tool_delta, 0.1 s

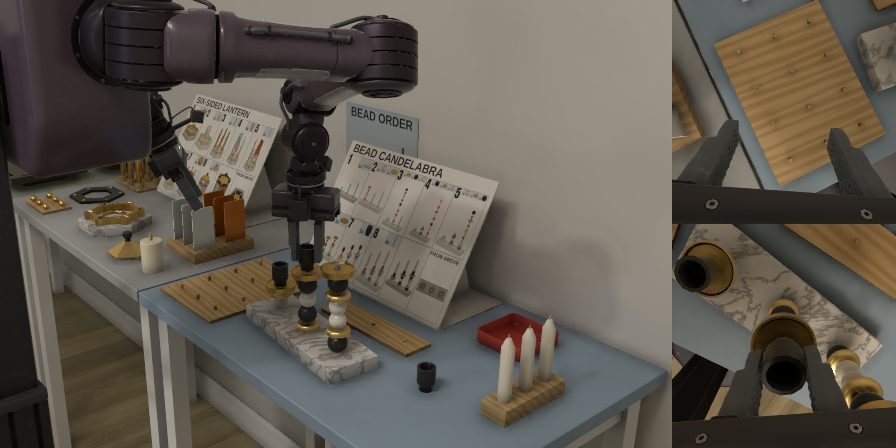R -51 536 1321, 0 100 0, 97 0 -26, 31. L -285 511 1566, 44 90 7, 16 0 -99, 70. Base. Camera 709, 0 34 94, 100 0 0

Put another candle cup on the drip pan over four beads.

R501501502500500549490 L501500501500500500500 B500500500
